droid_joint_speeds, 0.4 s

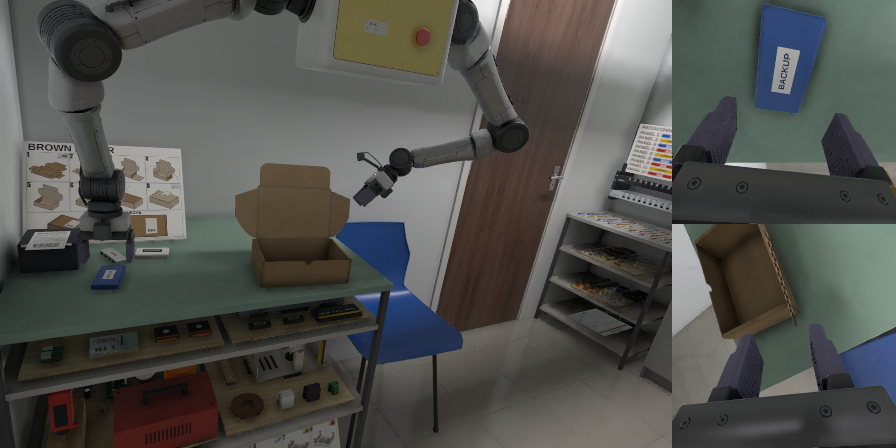R joints -3 54 -59 119 55 -34 -27, 194 -142 1021, 2 69 -72, 93 -28 -24, 46. L joints -30 63 -29 83 56 -32 5, 130 550 895, 0 0 -100, -12 -99 0, 83. Torso joints 669. Base. Camera -872 464 1332, 85 -42 -31, -40 -91 13

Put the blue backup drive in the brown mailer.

[0.00, 0.01, 0.00, 0.00, 0.01, 0.00, 0.00, 0.50, 0.21, -0.15, -0.08, -0.22, 0.06, -0.04, -0.18, 0.12, 0.000, 0.000, 0.000, 0.000]
